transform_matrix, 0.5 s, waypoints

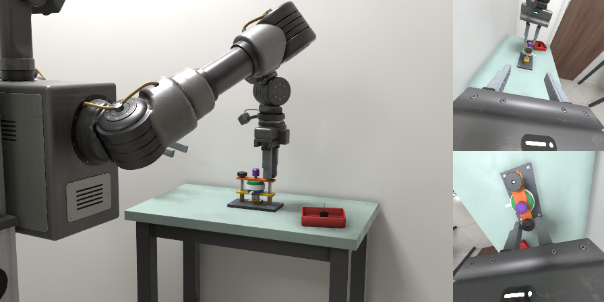R 571 -301 92, 0 0 -100, 100 6 0, 29. L 541 -37 132, 11 -96 -26, -99 -11 0, 70. Base. Camera -719 -887 379, 86 48 -16, 48 -87 1
right matrix: -0.060 0.998 0.003 0.571 0.998 0.060 0.002 -0.301 0.002 0.003 -1.000 0.092; gripper: 0.029
left matrix: 0.027 -0.994 0.108 0.541 -0.259 -0.111 -0.959 -0.037 0.965 -0.002 -0.261 0.132; gripper: 0.070
base: 0.000 0.000 0.000

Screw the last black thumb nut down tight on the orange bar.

right matrix: -0.087 0.996 0.001 0.571 0.996 0.087 0.002 -0.302 0.002 0.002 -1.000 0.091; gripper: 0.014
left matrix: 0.027 -0.994 0.107 0.541 -0.257 -0.110 -0.960 -0.036 0.966 -0.002 -0.259 0.132
base: 0.000 0.000 -0.001
